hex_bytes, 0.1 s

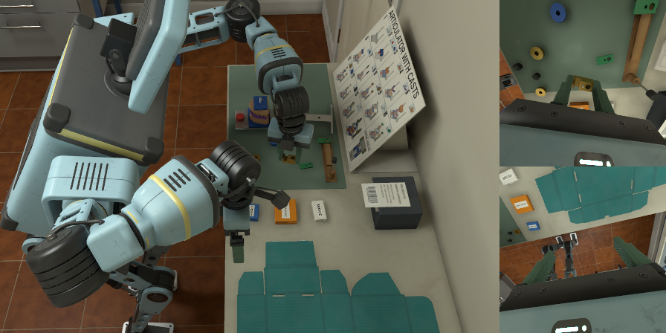R -35 928 582, 0 100 0, 2 0 -100, 110. L 93 1134 950, 1 100 1, 96 -1 -27, 37. Base. Camera 1206, -1 78 63, 100 1 0

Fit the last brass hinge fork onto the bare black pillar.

80080080080080080000090778A75C81880D770BD5800800800
